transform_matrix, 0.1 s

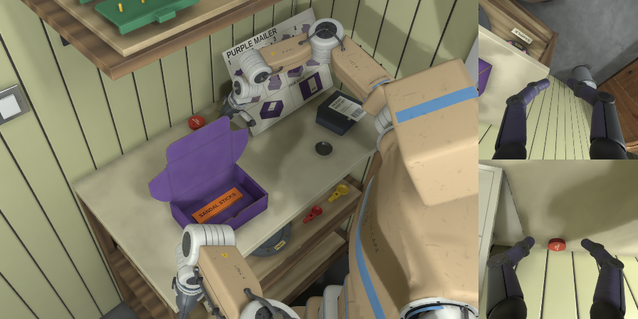R 498 -508 79, 39 -26 -88, 57 82 0, 76, tips 0 -47 146, 0 46 147. L 483 127 113, 17 -6 -98, 6 100 -5, 27, tips 0 22 146, 0 -22 147. Base. Camera 316 525 1053, 8 -67 -74, -99 -12 0
right matrix: -0.728 0.566 0.387 0.498 0.502 0.824 -0.262 -0.508 -0.467 0.004 -0.884 0.079; gripper: 0.076; thumb: 0.000 -0.047 0.146; index: 0.000 0.046 0.147
left matrix: -0.983 0.064 0.172 0.483 0.054 0.996 -0.064 0.127 -0.176 -0.054 -0.983 0.113; gripper: 0.027; thumb: 0.000 0.022 0.146; index: 0.000 -0.022 0.147
base: 0.000 0.000 0.000

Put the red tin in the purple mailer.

right matrix: -0.673 0.605 0.425 0.533 0.512 0.796 -0.321 -0.531 -0.533 0.001 -0.846 0.071
left matrix: -0.983 0.064 0.171 0.483 0.054 0.996 -0.065 0.127 -0.175 -0.055 -0.983 0.113; index: 0.000 -0.023 0.148
